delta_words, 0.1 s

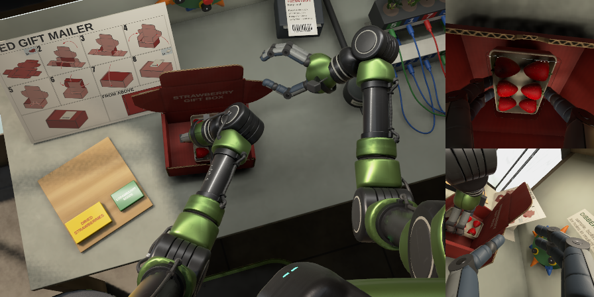R 100 1118 532, -95 24 21, -6 -78 62, 49, tips 0 -34 145, 12 33 146, -12 32 147. L -40 1319 440, -3 97 24, -99 0 -12, 76, tips 0 46 145, 12 -47 147, -12 -47 147. Base. Camera 2168, 0 95 30, 100 0 0

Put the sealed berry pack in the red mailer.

R right 0 open 1t500500500i500500500m500500500 L left 1 down 19 away 4 tipaway 0 close 15t500491500i500508500m500507500 B500500500
